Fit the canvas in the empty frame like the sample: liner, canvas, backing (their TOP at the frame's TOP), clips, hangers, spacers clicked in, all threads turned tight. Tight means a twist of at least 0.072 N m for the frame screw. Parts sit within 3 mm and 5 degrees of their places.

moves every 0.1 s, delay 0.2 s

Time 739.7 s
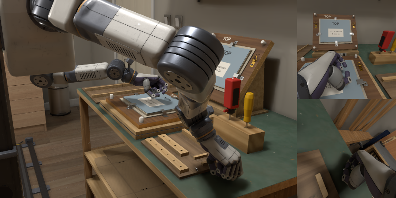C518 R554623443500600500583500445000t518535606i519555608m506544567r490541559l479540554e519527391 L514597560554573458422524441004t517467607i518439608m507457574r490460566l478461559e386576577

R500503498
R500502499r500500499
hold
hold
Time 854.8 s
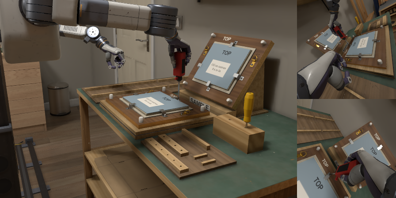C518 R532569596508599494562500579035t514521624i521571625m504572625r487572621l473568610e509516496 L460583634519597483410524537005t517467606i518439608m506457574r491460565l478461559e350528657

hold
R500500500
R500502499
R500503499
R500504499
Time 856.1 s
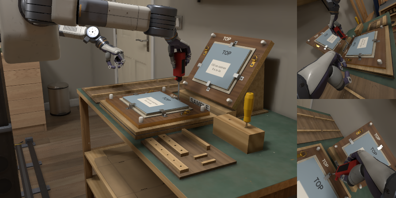C518 R532570596508599494561500579035t514521624i521571625m504572625r487572621l473568610e509516496 L460583634519597483410524537005t517467606i518439608m506457574r491460565l478461559e350528657

hold
R501506499
hold
hold
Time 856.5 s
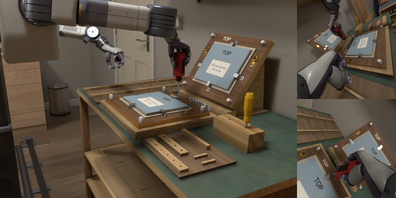C518 R532570596509599494561500579035t514521624i521571625m504572625r487572621l473568610e509516496 L460583634519597483410524537005t517467606i518439608m506457574r491460565l478461559e350528657

hold
hold
Rt505547479m500487496
R501506499
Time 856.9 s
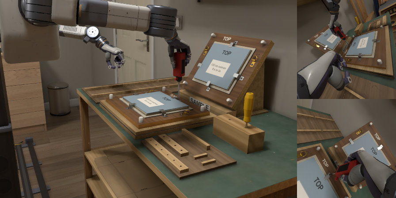C518 R532570596509599494561500579035t514521624i521571625m504572625r487572621l473568610e509516496 L460583634519597483410524537005t517467606i518439608m506457574r491460565l478461559e350528657

hold
hold
hold
hold
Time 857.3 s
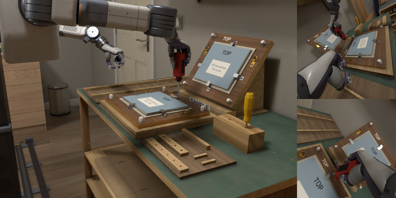C518 R532570596508599494561500579035t516521625i521572625m503572625r487571621l473568610e509516496 L460583634519597483410524537005t517467606i518439608m506457574r491460565l478461559e350528657

hold
R500506499
hold
R501506499
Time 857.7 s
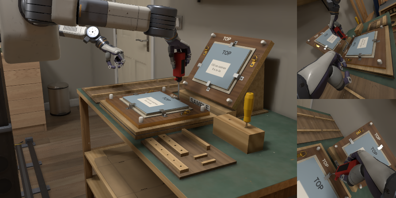C518 R532570596508599494561500579035t516521625i521572625m503572625r487571621l473568610e509516496 L460583634519597483410524537005t517467606i518439608m506457574r491460565l478461559e350528657

hold
hold
hold
Rt502547478
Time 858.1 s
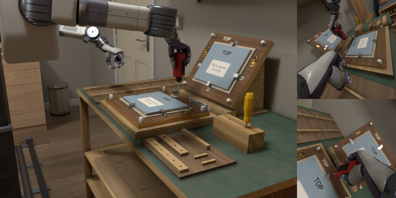C518 R532570596508599494561500579035t516521625i521572625m503572625r487571621l473568610e509516496 L460583634519597483410524537005t517467606i518439608m506457574r491460565l478461559e350528657

hold
R500506499
hold
R501506499
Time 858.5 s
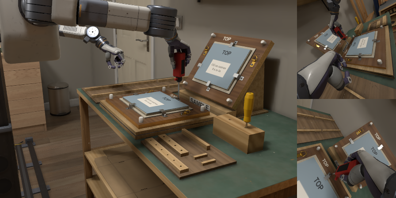C518 R532570596508599494561500579035t516521624i521572625m503572625r487571621l473568610e509516496 L460583634519597483410524537005t517467606i518439608m506457574r491460565l478461559e350528657

hold
hold
hold
hold
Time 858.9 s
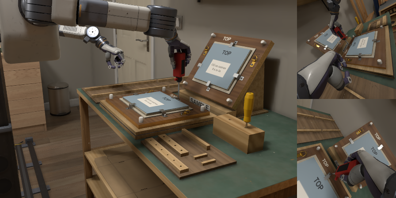C518 R532570596509599494561500579035t516521624i521572625m503572625r487571621l473568610e509517496 L460583634519597483410524537005t517467606i518439608m506457574r491460565l478461559e350528657

hold
hold
hold
R500506500
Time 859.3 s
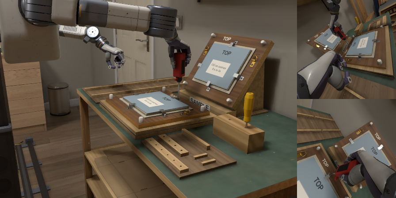C518 R532571596508599494561500579035t516521624i521572625m503572625r487571621l473568610e509517496 L460583634519597483410524537005t517467606i518439608m506457574r491460565l478461559e350528657

hold
hold
hold
hold
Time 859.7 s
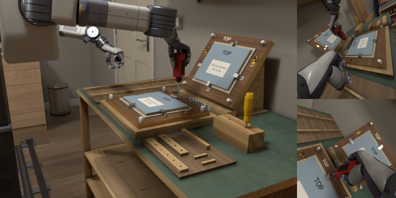C518 R532571596508599494561500579035t516521624i521572625m503572625r487571621l473568610e509517497 L460583634519597483410524537005t517467606i518439608m506457574r491460565l478461559e350528657

hold
hold
hold
hold
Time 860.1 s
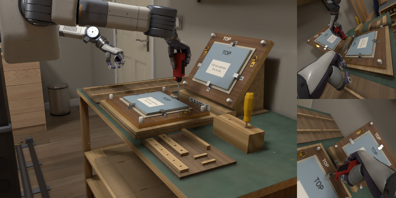C518 R532571596508599494561500579035t516521624i521572625m503572625r487571621l473568610e509517497 L460583634519597483410524537005t517467606i518439608m506457574r491460565l478461559e350528657

hold
R501505499t501547478m501487496r502490497
hold
hold
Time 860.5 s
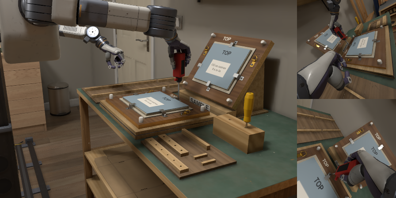C518 R532571596508599494561500579035t515521624i521571625m503572625r487571621l473568610e509517497 L460583634519597483410524537005t517467606i518439608m506457574r491460565l478461559e350528657

hold
Rt505547479r500490497
hold
hold
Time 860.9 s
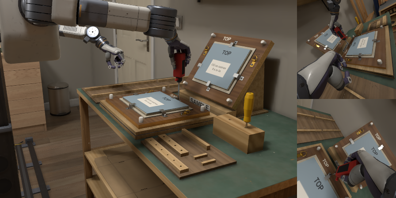C518 R532571596509599494561500579035t512521624i521570625m504572625r488573621l473568610e509517497 L460583634519597483410524537005t517467606i518439608m506457574r491460565l478461559e350528657

Rt509547479
hold
R501505498499502500500t512548479i498478493r501489497
hold
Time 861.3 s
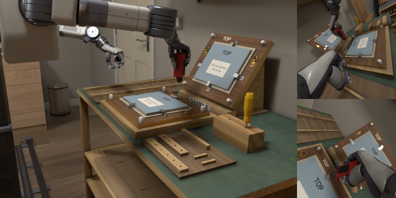C518 R532571596509599494561499580035t508521624i522569625m504573625r488575621l473568610e509517496 L460583634519597483410524537005t517467606i518439608m506457574r491460565l478461559e350528657

Rt515548479r500489497
hold
hold
Rt517548479
